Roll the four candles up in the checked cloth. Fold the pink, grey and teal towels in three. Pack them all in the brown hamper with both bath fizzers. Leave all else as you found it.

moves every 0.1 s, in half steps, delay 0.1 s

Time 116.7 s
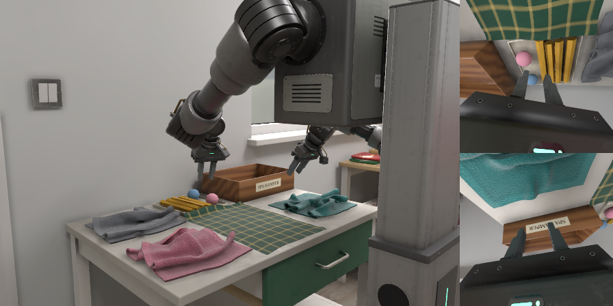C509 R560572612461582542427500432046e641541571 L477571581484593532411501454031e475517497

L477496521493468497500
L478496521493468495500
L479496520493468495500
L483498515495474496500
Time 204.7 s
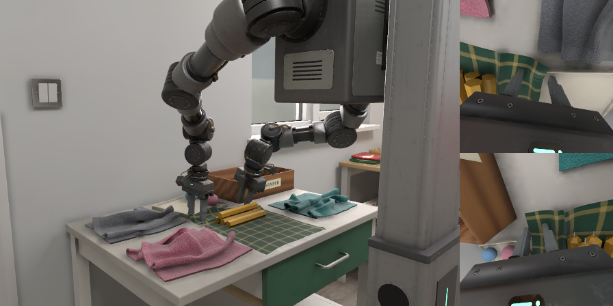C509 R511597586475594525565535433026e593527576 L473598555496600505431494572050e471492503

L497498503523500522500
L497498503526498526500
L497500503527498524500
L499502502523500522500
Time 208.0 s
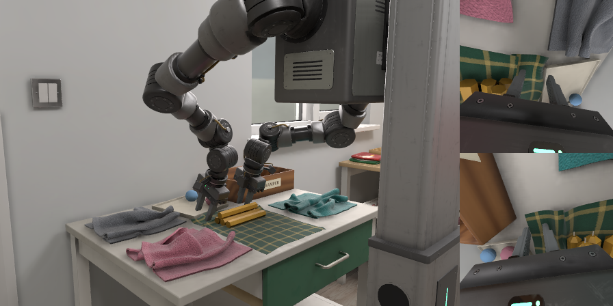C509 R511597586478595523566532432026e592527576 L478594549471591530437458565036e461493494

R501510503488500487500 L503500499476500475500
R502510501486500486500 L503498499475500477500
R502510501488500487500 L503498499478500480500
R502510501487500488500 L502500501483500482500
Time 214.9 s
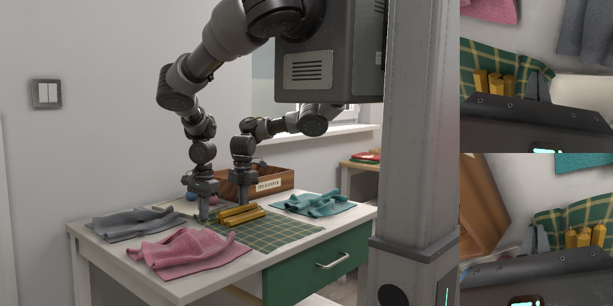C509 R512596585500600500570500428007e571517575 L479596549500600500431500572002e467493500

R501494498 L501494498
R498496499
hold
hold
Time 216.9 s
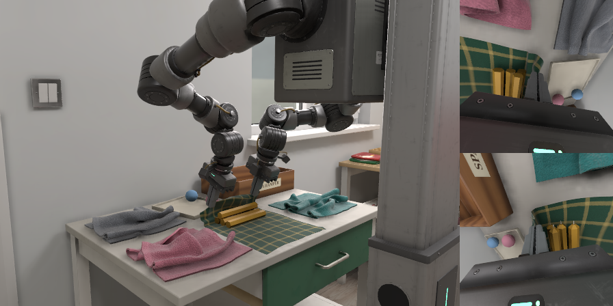C509 R521584576472591529564540435002e593515589 L485584541473592529436461566002e457489493

R515498484519500518500 L515498484520500521500
R515500484519500518500 L515502484519500518500
R514502482519500518500 L513504484519500518500
R513504484517500518500 L513506484517500518500
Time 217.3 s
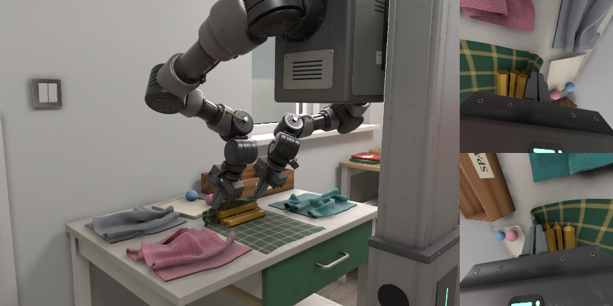C509 R524584573461582541558557441002e601516589 L488583538461583541442444559002e462494494

R512504486515500517500 L512506487516498515500e544542509
R512506492514500514500 L515510489514500512500e558518532
R511508494511500511500 L513510490511500511500e576482563
R510506497508500507500 L501502496507500509500e568466562
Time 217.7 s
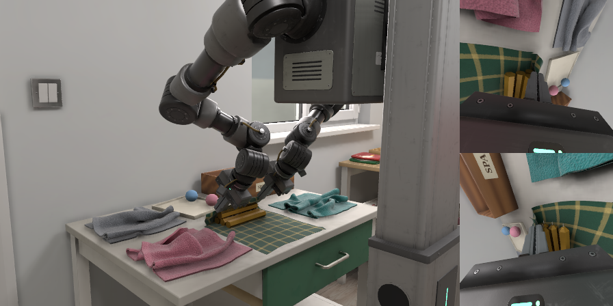C509 R526585570452572550551569448002e589502597 L491585535454573549448432552002e470500497

hold
hold
R500502500
hold
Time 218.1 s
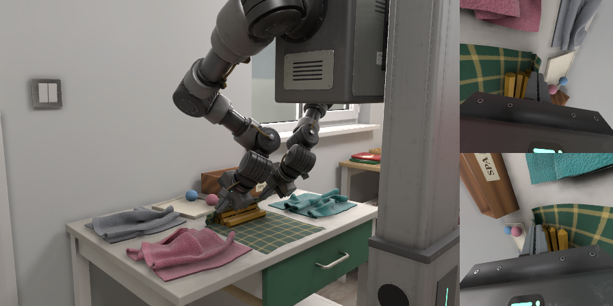C509 R527585570450570551549571450002e580497596 L491585535451571551450430551002e479496505

hold
hold
hold
hold
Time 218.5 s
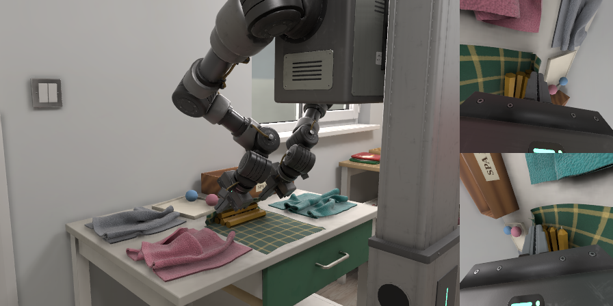C509 R527585570451570551549571450002e581497596 L491585535451571551450430551002e478496505

hold
R501502496 L501502498
R505504493 L503504497
R508508490502500501500 L504506495502500501500e511502504
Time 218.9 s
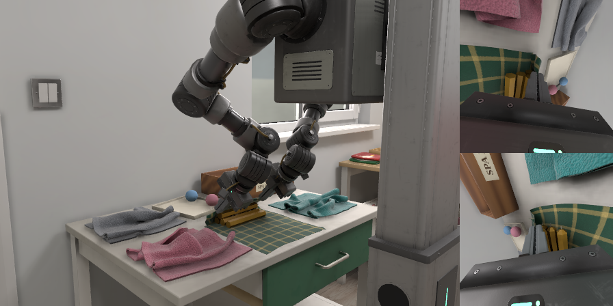C509 R527586570451570551549571450002e581497596 L491586535451571550450430551002e479496505

R511510489 L504506495e515502506
R511510489503498503500 L505508493e515504506
R511510489 L505508493e514506502
R509510489502500501500 L507508494e514504503
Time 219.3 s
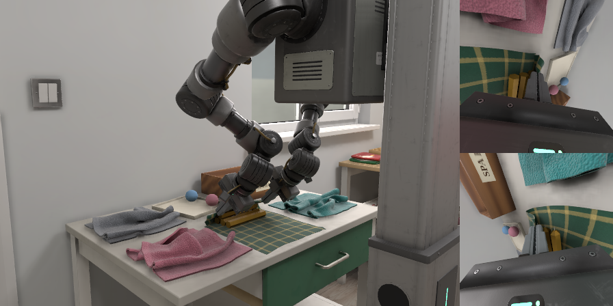C509 R529588568449569552548573451002e575497594 L492587534451570551451429550002e481497506

R511512489502502501500 L505508493e512504503
R512510492 L506506496e510504502
R509504495502500501500 L503504497e508502501
R503502497
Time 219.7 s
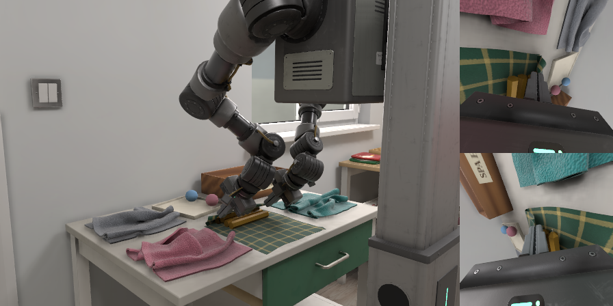C509 R532590566449568553547574452002e572498591 L493588533451571551451429550002e483498507

hold
hold
hold
hold
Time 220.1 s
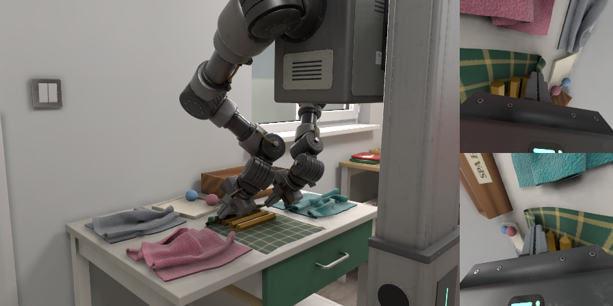C509 R532590566449568553548574452002e571498591 L493589533451571551450429550002e483498507

hold
hold
hold
hold
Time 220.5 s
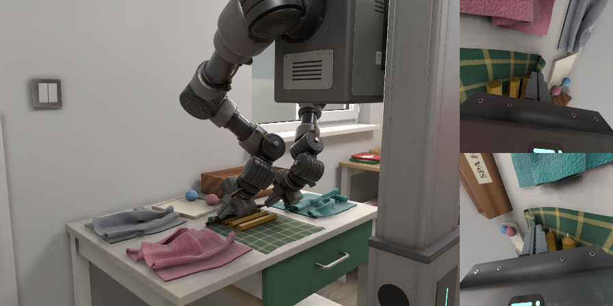C509 R532590566449568553548574452002e571498591 L493589533451571551450429550002e483498507

R503500497 L503500499498500499500
R504500495498500499500 L504500495496500499500
R507500492496500499500 L507500492495500496500
R508500490495500496500 L511502489495500496500
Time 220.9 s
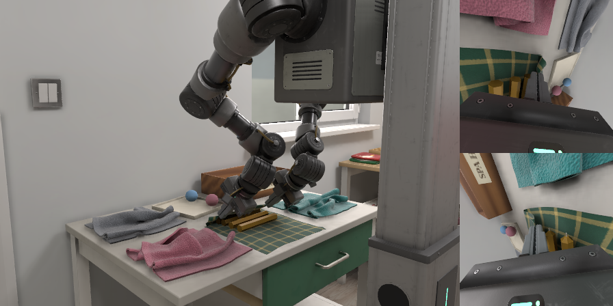C509 R532590565449568553548573451002e571498591 L494589532451572550450430551002e483497507

R510502491495500496500 L511502489493500495500
R510502491495500496500 L512502487494500493500
R510500491495500496500 L509502489494500493500
R510502491495500496500 L509502489493500495500
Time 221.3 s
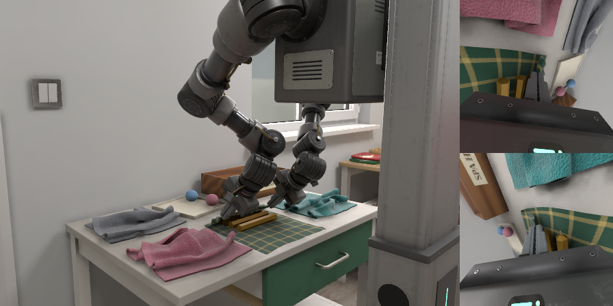C509 R534590563451571550550570449002e575499592 L496589530455576547447435554002e482496507

R511502489495500496500 L509502489493500495500
R511502489495500496500 L511502489494500493500
R511500489495500496500 L511502489494500493500
R508500490495500496500 L511500489493500495500
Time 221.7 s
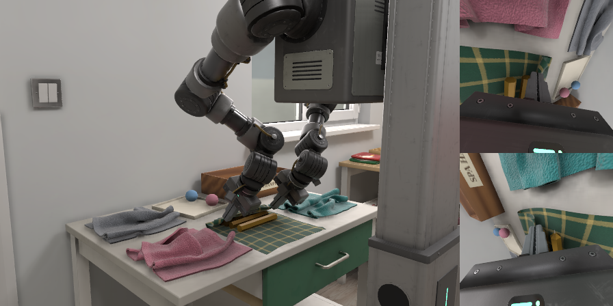C509 R536590561453575548552567446002e580502593 L498590528458580543445439557002e480496506

R510502491495500496500 L509500489493498495500
R508500490495500496500 L509502489493500495500
R507500492495500496500 L508502490495500496500
R507500494 L505500493497500497500
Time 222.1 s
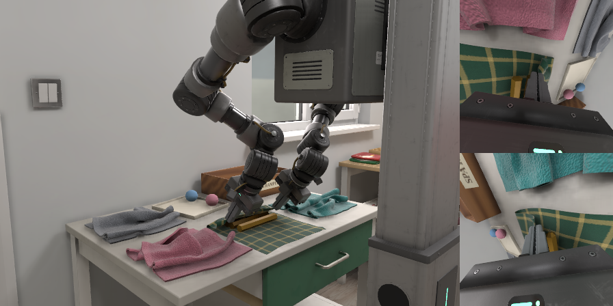C509 R538591559456578545554563444002e586504594 L500590525460583540442444560002e479495506

L503500497
hold
hold
hold
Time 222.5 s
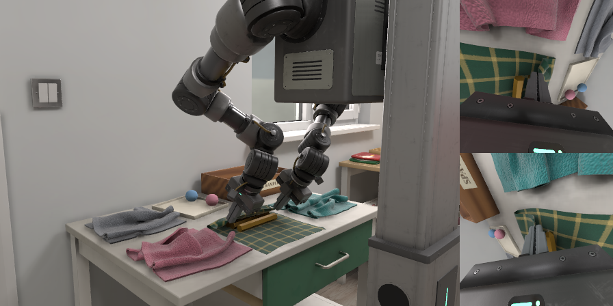C509 R539591559456578544554562444002e589505594 L500590525461584539442445560002e478495506

hold
hold
R500500500500500500522 L501500498500500500522
hold
